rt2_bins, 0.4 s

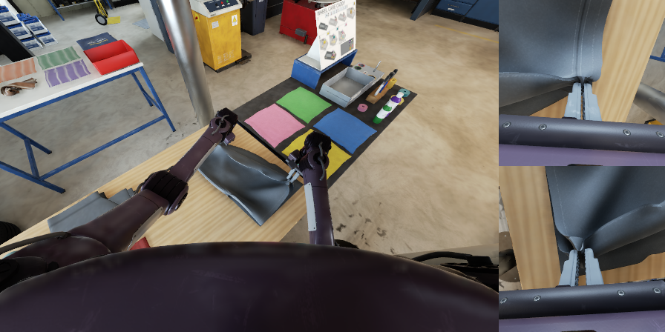R 460 -178 885, -11 22 -97, 75 66 7, 9. L 680 147 869, 26 29 -92, 64 66 39, 2. Base. Head 0 58. Camera 125 0 1521, 53 0 -85, 0 -100 0

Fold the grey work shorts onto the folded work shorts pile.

0 139 113 104 148 157 131 243 132 123 116 144 127 135 252 128 128 128 128 128
